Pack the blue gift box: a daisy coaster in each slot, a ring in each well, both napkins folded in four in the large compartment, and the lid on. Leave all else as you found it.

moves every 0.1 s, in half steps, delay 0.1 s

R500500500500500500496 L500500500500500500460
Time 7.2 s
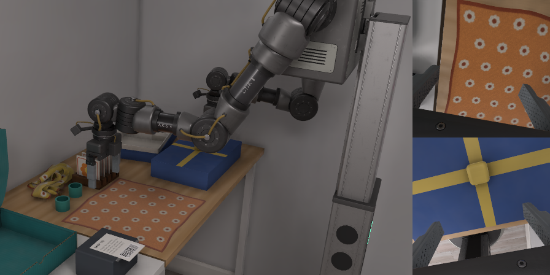C521 R518668683500600500539500592110e594627673 L439668582500600500539500592110e514616562

R496500499512506504500 L510500499503500509460
R490498497531518510500 L525502498506500523460
R492500494537528515500 L544502497508500529467
R493502492527534516500 L552500497507500525500
R488502489508542512500 L560500496505500515500
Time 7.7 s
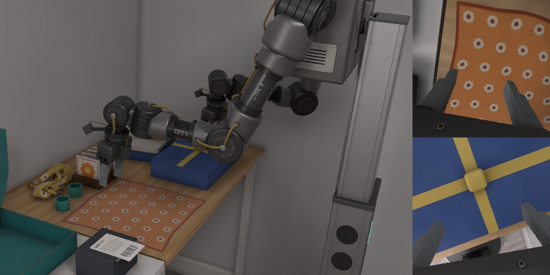C521 R517668682495598520552486585106e595626686 L444668582486599504539502592060e524621559

R481500488490550508500 L568504495
R476500485483554506500 L576506494501500502500
R475500483487558507500 L582506492501500502500
R478500485496558506500 L584504492501500502500
R478500486500560506500 L587504495501500502500
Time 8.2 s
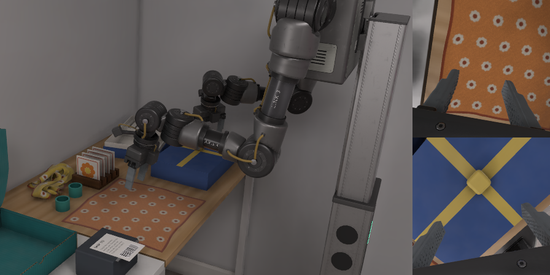C521 R511668679496599516585494553106e589625686 L463668580480598506538502592060e545627553

R476500487502558506500 L585504495501500504500
R476500487503558508500 L585504494502500506500
R476500485503558509500 L584504492504500505500
R478500485504558511500 L584504492506500504500
R476500485504560511500 L585504495
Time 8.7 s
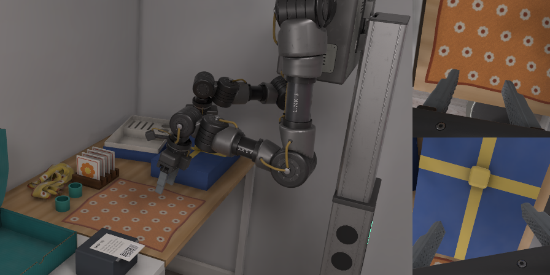C521 R505668675499598519600500503106e580622686 L485669578476597508538502592060e566628542

R478500486503558509500 L585502495503500501500
R476500487501558510500 L585504494
R476500487500558513500 L582504492
R478500486503552501500 L574504493501500496500
R481500488507546478500 L566502496500500494500
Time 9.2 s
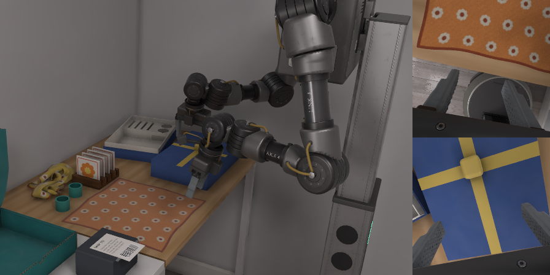C521 R500668672501598521588509453106e571619684 L506670576475596509538501592060e579622524

R487500492507532472500 L547502501
L522502501
hold
hold
hold
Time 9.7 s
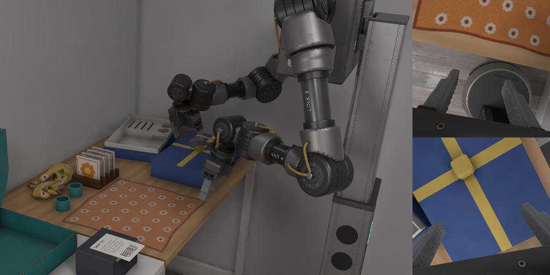C521 R497668670518596523578500438106e559614678 L514670576477597509538500592060e578618513

R501500502500500500500
hold
R497500499 L495502498
hold
hold
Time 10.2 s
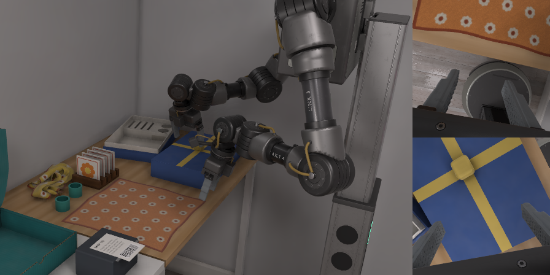C521 R497668670518596523578500438106e559614678 L513671576477597509538500592060e579619514

hold
B505500500
B518500500
B533500500
B543500500
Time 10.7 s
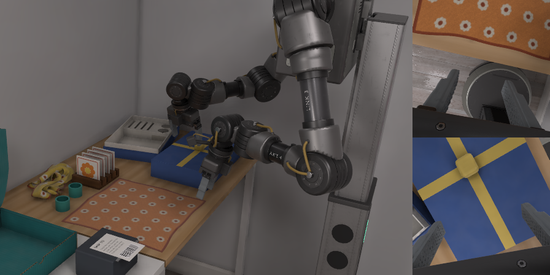C521 R494667672517596523578501438106e556614680 L510670577477597510538500592060e576619515

B543500500
B535500500
B520500500
R513492493 B510500505
B516500516
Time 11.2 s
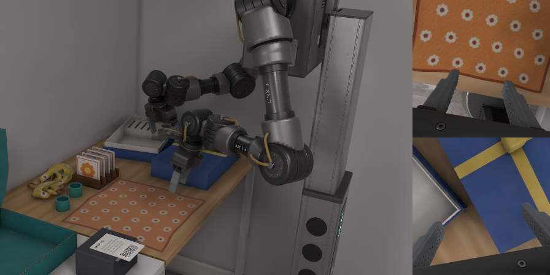C521 R475669680519596523578500438106e539614687 L492671585478597509538500592060e559619523

B530501530
R486506503 L488504502 B543502543
B552502550
B557503553
B554503553
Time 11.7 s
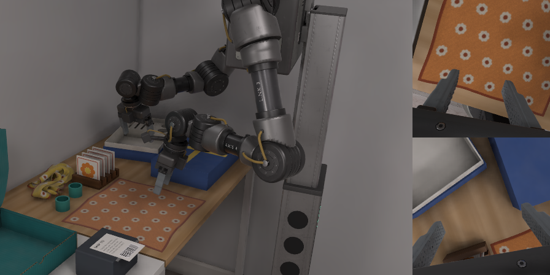C521 R447669671515596525586500450106e513614687 L477671579476597506525500597060e553619527

B547502546
B537501534
B524501523
R503500503
hold
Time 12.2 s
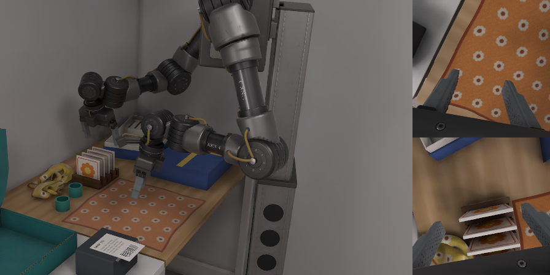C521 R421669658511596527593500462106e480614683 L463671572476597503511500599060e545619531

hold
hold
R496502501
hold
hold
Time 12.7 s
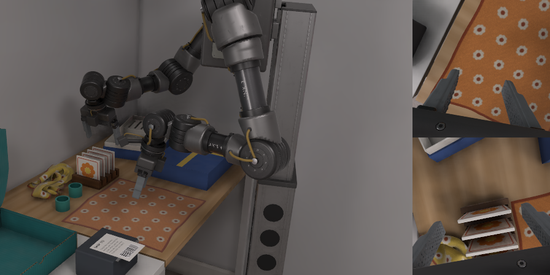C521 R423668659511596527592500462106e480614683 L465670572476597503511500599060e545619531

hold
hold
hold
hold
R499514498
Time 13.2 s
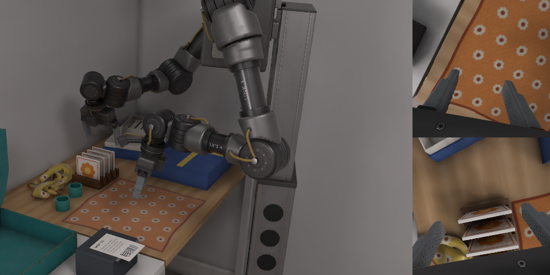C521 R423668659511596527592500462106e480614683 L465670572476597503511500599060e545619531

R504526499
R506532498
R503532497
R503536497
R502538499
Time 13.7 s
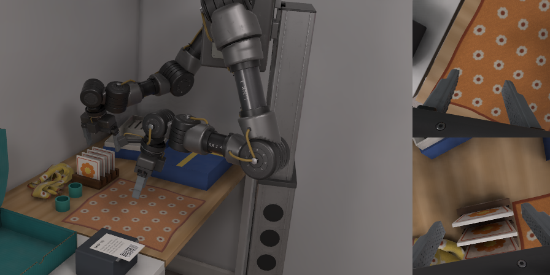C521 R424675658511596527592500462106e482614680 L465670572476597503511500599060e545619531

R500536500
R500532500500500500470
R500520500
hold
hold
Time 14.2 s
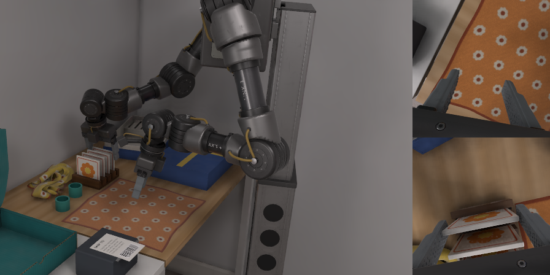C521 R424683658512596527592500462090e483615676 L465670572476597503511500599060e545619531

R500500500
hold
R500496500
R500474500
R500448500
R499434504
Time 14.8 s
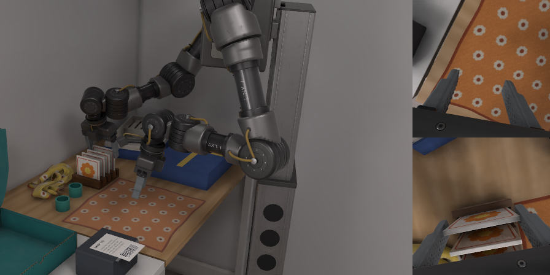C521 R424679658511596527592500462089e483615677 L464670572476597503511500599060e545619531

R503438516500496500500
R515456550499484498500
R524476587499470498500
R528490611499454498500
R523496615500444500500
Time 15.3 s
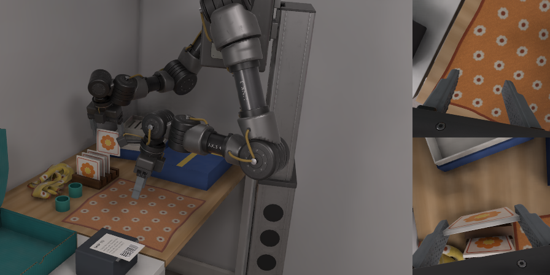C521 R427668670507596528597500476089e485616693 L464671572476597503511500599060e545619531

R519500614502440499500
R518500612502440499500
R518500612502442499500
R518500612500442500500
R516500613500442500500
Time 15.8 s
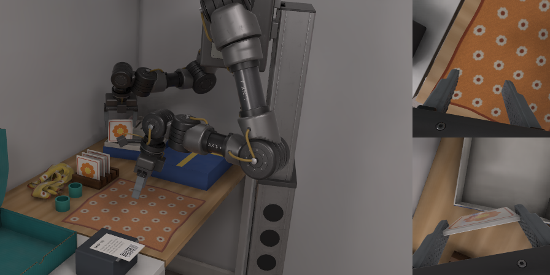C521 R432668699492596528596500528089e503620715 L464670572476597503511500599060e545619531

R516500613501442502500
R516498613501442502500
R518498610503442501500
R518498610503442501500
R518500612502442499500
